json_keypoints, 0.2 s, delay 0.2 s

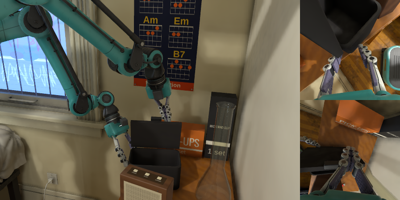R 763 -86 220, 34 2 -94, 73 -64 25, 0. L 631 -38 52, 18 -55 -82, -95 -31 0, 49. Camera 239 -783 615, 50 79 -35, 85 -53 3
{"right": {"points": [722.2, -88.1, 332.4, 756.1, -79.5, 217.2, 770.7, -92.3, 222.2]}, "left": {"points": [609.7, 27.6, 150.0, 598.0, -48.6, 51.9, 663.5, -27.3, 51.7]}}

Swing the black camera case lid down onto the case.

{"right": {"points": [697.4, -125.1, 329.5, 731.3, -116.5, 214.3, 745.9, -129.3, 219.4]}, "left": {"points": [610.0, 27.1, 149.4, 599.8, -48.7, 51.1, 662.7, -28.0, 51.0]}}
